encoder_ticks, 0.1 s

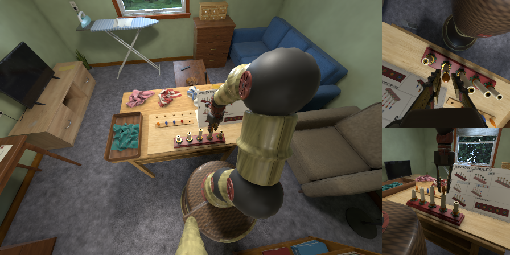R joints 27 -10 38 117 0 35 144, 366 -167 184, 0 0 -100, -17 99 0, 30. Torso joints 249. Camera 35 159 925, 46 -24 -85, -45 -89 0
2350,1937,2477,3382,2047,2445,3686,30,249

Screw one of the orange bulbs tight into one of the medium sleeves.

2350,1936,2476,3383,2046,2445,3348,30,249
